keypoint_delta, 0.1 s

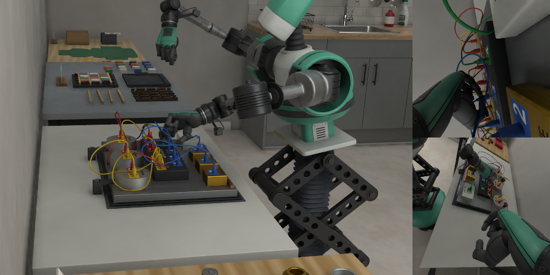R -108 417 2330, 9 98 18, -12 19 -97, 11, tips 17 28 106, 17 66 108, 7 43 74, -10 40 66, -22 39 59. L -101 590 1869, -42 54 -73, 89 8 -45, 1, tips 18 -34 106, 19 -56 108, 7 -44 64, -10 -43 57, -21 -41 52. Base. Camera 680, 1 29 96, 100 -4 0

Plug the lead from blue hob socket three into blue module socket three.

R500500500500501496501499504t500500500i500501500m500500499r500500500l500500500 L507500493495499502503500498t501496498i501504498m500500500r500500500l500500500 B500500500
